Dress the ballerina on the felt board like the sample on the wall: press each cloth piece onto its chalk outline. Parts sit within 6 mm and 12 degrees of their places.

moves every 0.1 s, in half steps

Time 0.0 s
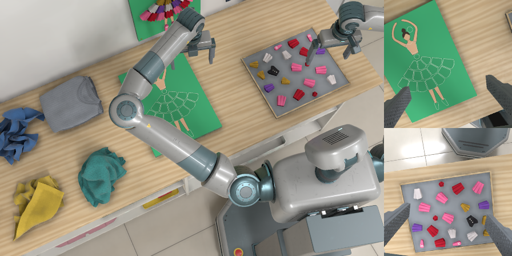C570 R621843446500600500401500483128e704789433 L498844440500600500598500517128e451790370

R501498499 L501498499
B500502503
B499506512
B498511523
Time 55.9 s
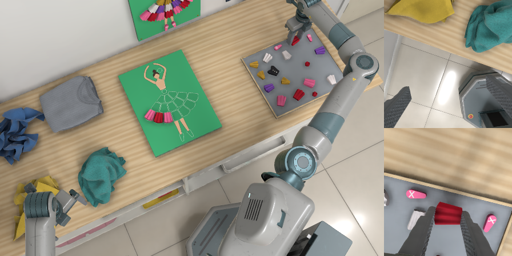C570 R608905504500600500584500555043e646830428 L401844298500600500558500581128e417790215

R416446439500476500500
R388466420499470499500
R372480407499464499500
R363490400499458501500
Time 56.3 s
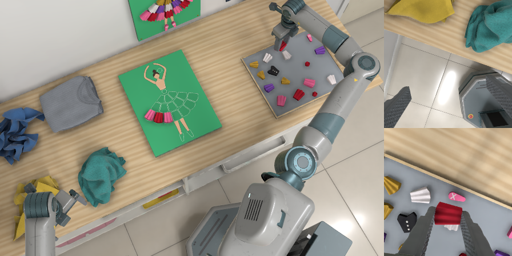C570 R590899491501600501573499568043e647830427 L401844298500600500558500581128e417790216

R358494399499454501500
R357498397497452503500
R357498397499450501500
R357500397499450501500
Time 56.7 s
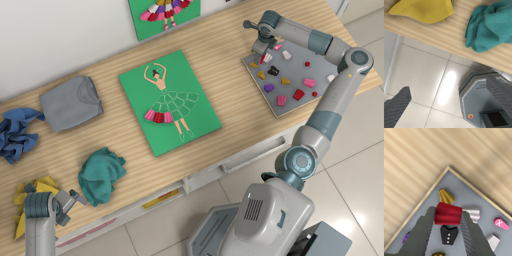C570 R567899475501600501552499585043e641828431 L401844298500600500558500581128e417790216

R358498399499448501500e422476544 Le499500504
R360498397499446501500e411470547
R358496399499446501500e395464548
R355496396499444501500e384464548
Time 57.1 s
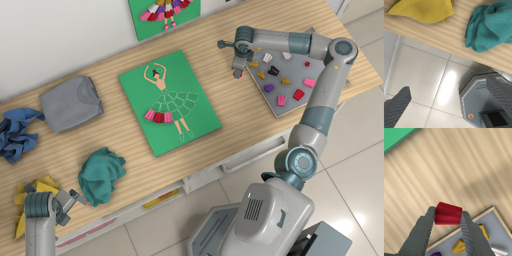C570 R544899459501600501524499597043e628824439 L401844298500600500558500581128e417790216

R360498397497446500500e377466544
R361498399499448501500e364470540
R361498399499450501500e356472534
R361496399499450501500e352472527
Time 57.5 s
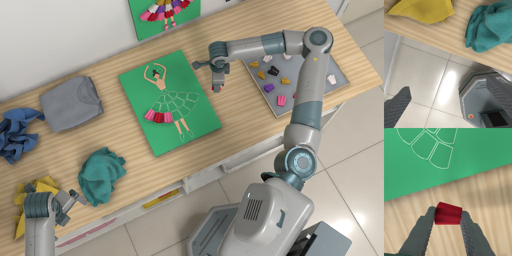C570 R520899443501600501495499600043e607819446 L401843298500600500558500581128e417790215

R361498399499452501500e343476519
R360500400499454501500e336480509
R361500401499458501500e335484499
R370506407499464501500e343488491
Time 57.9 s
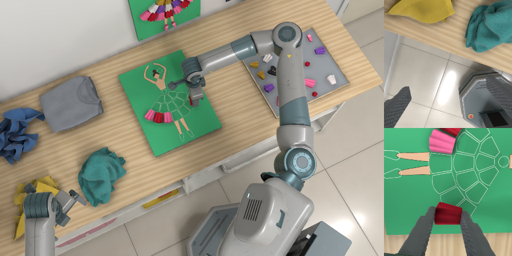C570 R497899427501600500469500595043e581815448 L401844298500600500558500581128e417790215

R384512415500470503500
R412524435500476503500
R439530453500482503500
R469524475
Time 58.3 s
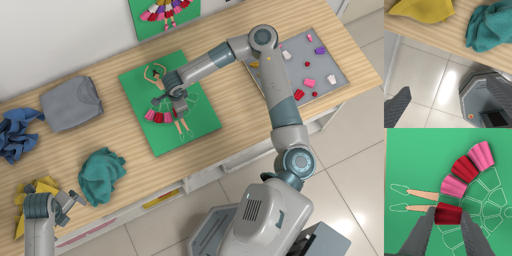C570 R482903417501600500457500590043e561815446 L401844298500600500558500581128e417790215

R487514487
hold
R501500499500500500500
hold
hold
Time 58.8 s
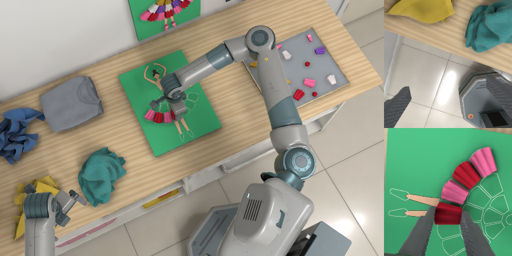C570 R481904416500600500456500590043e559816445 L401844298500600500558500581128e417790215

hold
hold
R503498503
hold
hold
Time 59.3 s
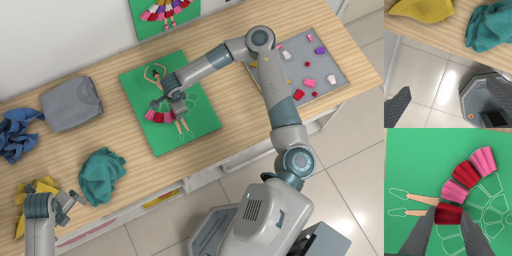C570 R481904416500600500456500590043e559816445 L401844298500600500558500581128e417790215

R503498500
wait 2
R503508500
R503520500
R504528501
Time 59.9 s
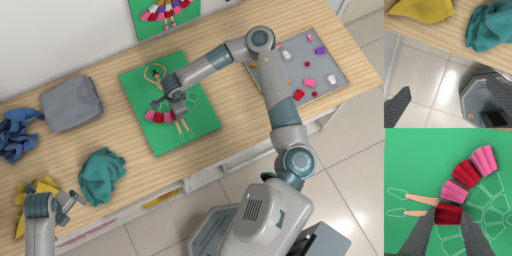C570 R482906416500600500456500590043e559817445 L401844298500600500558500581128e417790215

R503530500
R503524500
R501516499
hold
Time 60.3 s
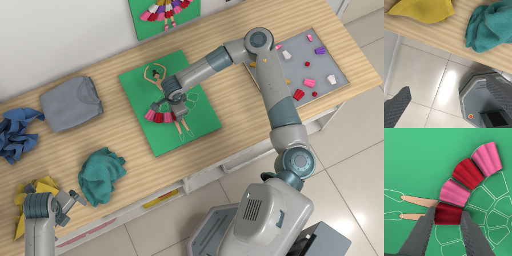C570 R482910417500600500456500590043e558819445 L401844298500600500558500581128e417790215

hold
hold
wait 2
R503500500500500500510
R503500500500500500506
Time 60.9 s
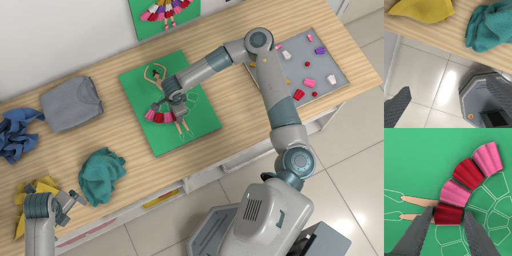C570 R482911416500600500456500590050e558820445 L401844298500600500558500581128e417790215

hold
hold
R501490499
R501476499
R501470499
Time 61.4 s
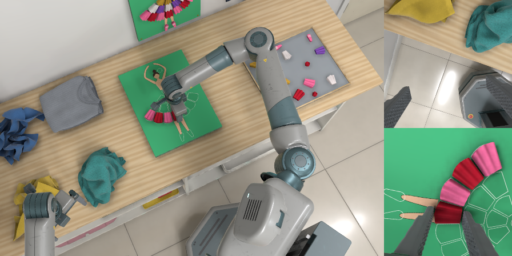C570 R482909416500600500456500590049e558819445 L401844298500600500558500581128e417790215

R501476499
R499488504500500500477
R494498511
R494502514
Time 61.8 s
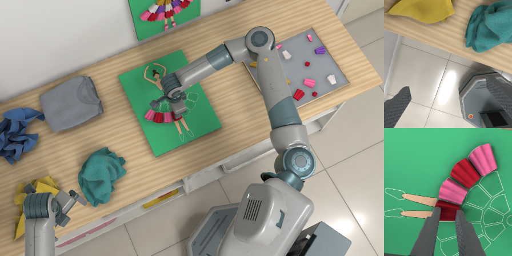C570 R481907417500600500456500590026e559818445 L401844298500600500558500581128e417790215

R496502510
hold
hold
R501498499500500500480
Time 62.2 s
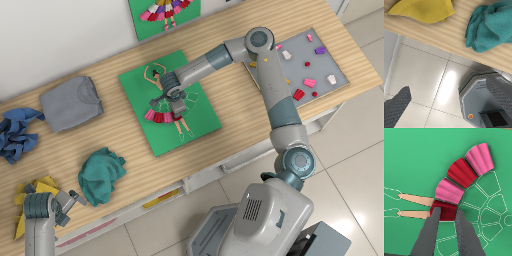C570 R481907418500600500456500590026e558818445 L401844298500600500558500581128e417790215

hold
hold
hold
R503502500
R503510500
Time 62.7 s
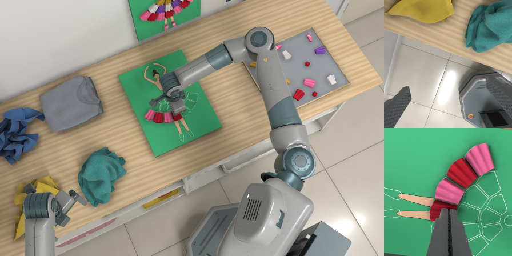C570 R481908418501600500456500590002e558818445 L401844298500600500558500581128e417790215

R503514500
hold
R501506499
hold
hold
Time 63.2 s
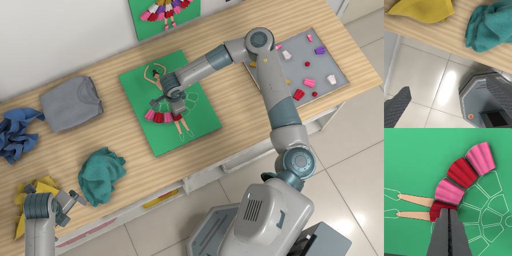C570 R481908418500600500456500590002e558819445 L401844298500600500558500581128e417790215

R501488499e494486497
R503468500e501478499
R514448503501498501500
R534436508501496501540
